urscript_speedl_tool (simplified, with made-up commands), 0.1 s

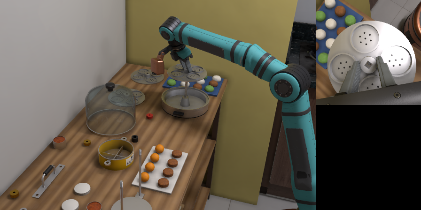R 157 811 1738, 37 90 22, 51 0 -86, 31. Camera 1019, 1 50 86, 100 -3 0

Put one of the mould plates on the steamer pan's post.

speedl(in_tool([-0.038, 0.001, 0.082, 0.00, 0.00, 0.00]), a=5)
rq_move(204)
